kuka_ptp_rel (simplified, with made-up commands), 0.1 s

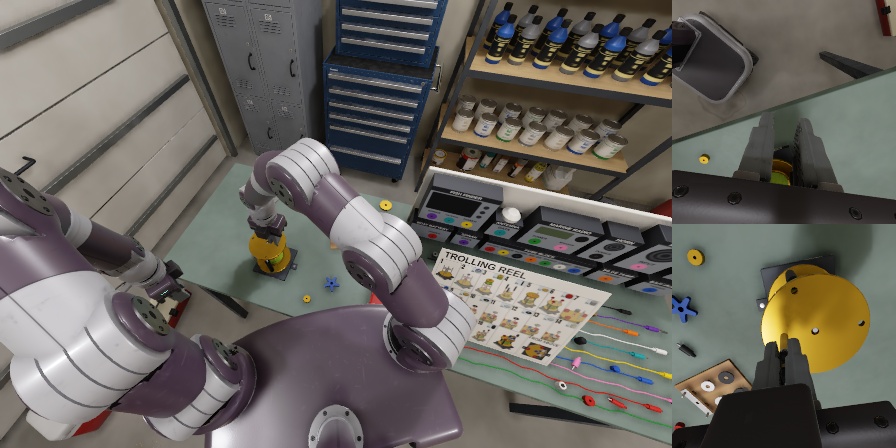R joints -36 50 7 85 0 36 -114, 439 91 197, 1 1 -100, 50 87 1, 9. L joints 32 13 28 121 0 18 -92, 305 342 240, 0 0 -100, 87 50 0, 22. Torso joints 895. Base. Camera 11 -13 897, 53 -12 -84, -22 -98 0

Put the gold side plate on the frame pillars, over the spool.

R: PTP_REL {A1 -0.01, A2 0.29, A3 0.08, A4 -0.15, A5 0.00, A6 -0.21, A7 0.01}
R: GRIP(0.0)
